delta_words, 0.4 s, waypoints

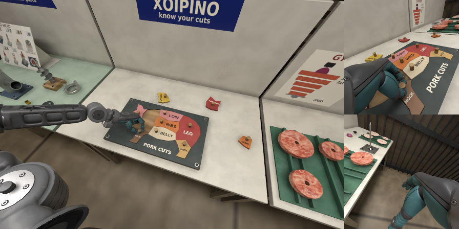R 420 398 -193, 1 98 20, 85 9 -52, 96, tips 15 -12 123, 21 106 124, 4 106 125, -13 107 122. L -170 600 323, 29 91 -29, -72 1 -69, 9, tips 15 -34 124, 23 -58 126, 6 -59 125, -10 -43 56. Base. Head 43 55. Camera 644, 0 82 58, 100 0 0

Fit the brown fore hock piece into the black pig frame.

R right 0 L up 4 tipaway 0 open 5t500504500i500496500m500496500r500500500 B500500500
